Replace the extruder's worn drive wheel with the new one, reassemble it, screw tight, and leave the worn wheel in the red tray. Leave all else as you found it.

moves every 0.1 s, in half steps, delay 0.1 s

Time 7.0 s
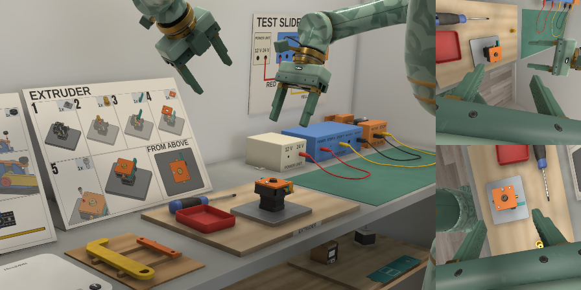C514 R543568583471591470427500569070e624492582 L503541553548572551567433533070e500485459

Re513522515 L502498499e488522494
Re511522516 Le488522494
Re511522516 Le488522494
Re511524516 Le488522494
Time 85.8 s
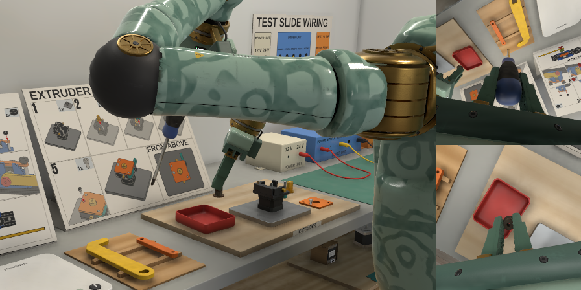C514 R504598555462593501502500600015e588540592 L488549502473593525404477483029e478526426

R474550484498480501500
R486538490500490500500
R495526496
R500516500
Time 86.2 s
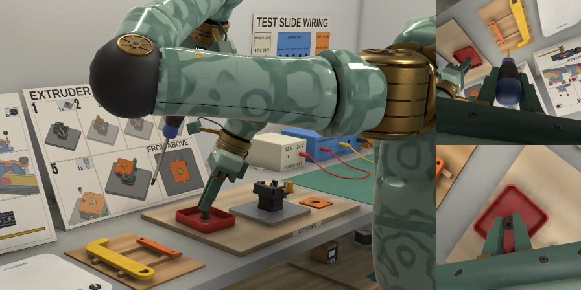C514 R498608552463593496489500599015e583547586 L488549502473593525404477483029e478526426

R503510500
hold
hold
R502502499500500500510
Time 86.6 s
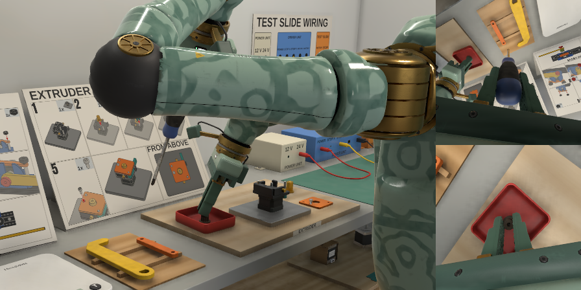C514 R498610552462592496489500599015e584548586 L488548502473593525404477483029e478526426

hold
hold
hold
R500494500
R500488500
